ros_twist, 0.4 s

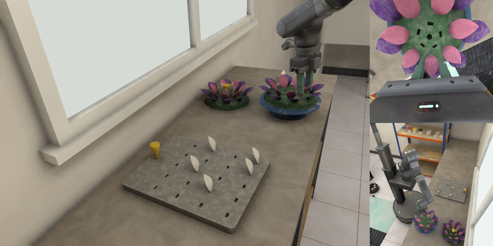R 420 -435 115, -10 5 -99, -44 -90 0, 35. Base. Camera 302 566 547, 46 -73 -50, -87 -49 -8

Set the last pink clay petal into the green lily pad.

twist: {linear: {x: -0.002, y: 0.000, z: -0.012}, angular: {x: 0.00, y: 0.00, z: 0.00}}
gripper: {position: 0.029}
cmd_vel: {linear: {x: 0.000, y: 0.000}, angular: {z: 0.000}}
